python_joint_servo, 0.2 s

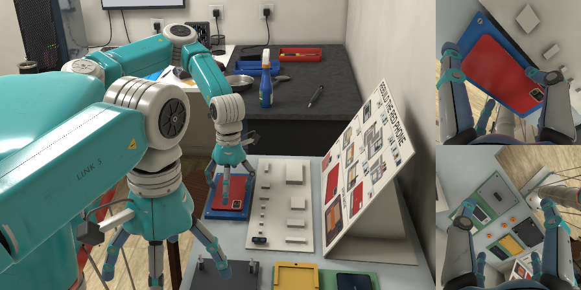R joints 102 95 -70 127 121 -98 -33, 315 -329 286, 0 0 -100, 0 100 0, 126, tips 0 -73 123, 72 0 123, 0 72 123, -72 0 123. L joints 78 71 -87 122 -95 71 60, 384 273 38, 0 -1 -100, 99 -13 0, 74, tips 0 44 123, 92 0 112, 0 -43 123, -91 0 112. Torso joints 413. Base. Camera 410 -782 687, -4 89 -45, 100 2 -5
right.servo_j([1.785, 1.661, -1.227, 2.222, 2.111, -1.705, -0.577])
right.gripper.move(0.126)
right.move_thumb(0.000, -0.073, 0.123)
right.move_index(0.072, 0.000, 0.123)
right.move_middle(0.000, 0.072, 0.123)
right.move_ring(-0.072, 0.000, 0.123)
left.servo_j([1.363, 1.235, -1.524, 2.121, -1.651, 1.237, 1.048])
left.gripper.move(0.074)
left.move_thumb(0.000, 0.044, 0.123)
left.move_index(0.092, 0.000, 0.112)
left.move_middle(0.000, -0.043, 0.123)
left.move_ring(-0.091, 0.000, 0.112)
torso.move(0.413)
base.move(0.000, 0.000, 0.000)

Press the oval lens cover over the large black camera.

right.servo_j([1.785, 1.660, -1.228, 2.223, 2.110, -1.704, -0.577])
left.servo_j([1.378, 1.247, -1.512, 2.129, -1.629, 1.252, 1.043])
left.gripper.move(0.077)
left.move_thumb(0.000, 0.045, 0.123)
left.move_index(0.097, 0.000, 0.108)
left.move_middle(0.000, -0.045, 0.123)
left.move_ring(-0.096, 0.000, 0.108)
